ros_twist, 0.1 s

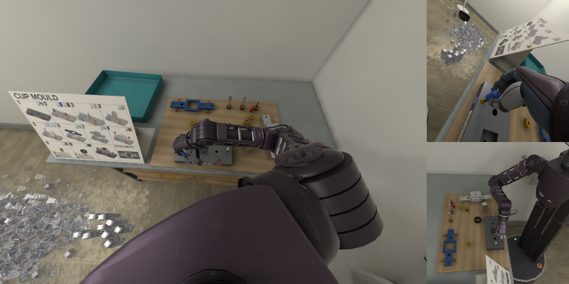R 365 -36 90, 1 0 -100, 67 74 0, 11, tips 13 27 104, 21 51 105, 5 50 105, -9 36 47, -19 35 43. Base. Head -28 62. Camera 107 -32 622, 41 -22 -88, -47 -88 0

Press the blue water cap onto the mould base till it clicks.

twist: {linear: {x: -0.003, y: -0.008, z: -0.010}, angular: {x: 0.05, y: -0.12, z: 0.00}}
gripper: {position: 0.000}
thumb: {thumb_x: 0.000, thumb_y: 0.000, thumb_z: 0.000}
index: {index_x: 0.000, index_y: 0.000, index_z: 0.000}
middle: {middle_x: 0.000, middle_y: 0.000, middle_z: 0.000}
ring: {ring_x: 0.000, ring_y: 0.000, ring_z: 0.000}
little: {little_x: 0.000, little_y: 0.000, little_z: 0.000}
cmd_vel: {linear: {x: 0.000, y: 0.000}, angular: {z: 0.00}}
head: {pan: 0.00, tilt: 0.00}
